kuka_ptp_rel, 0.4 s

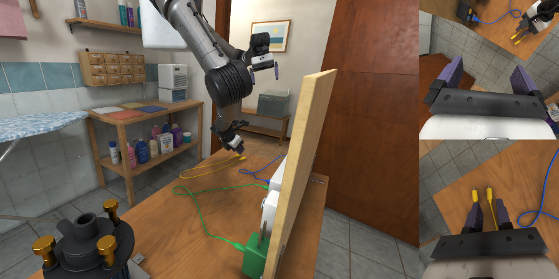R joints 41 35 -116 100 -22 -43 -90, 319 -95 73, 50 43 -76, 65 -76 0, 28. L joints 56 25 -71 120 -125 87 -20, 422 -2 394, 19 -33 -92, -94 20 -27, 94. Torso joints 580. Base. Camera 232 -956 462, -6 93 -37, 100 7 3

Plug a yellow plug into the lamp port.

R: PTP_REL {A1 -5.06, A2 -0.67, A3 4.92, A4 -3.48, A5 -12.20, A6 0.20, A7 7.06}
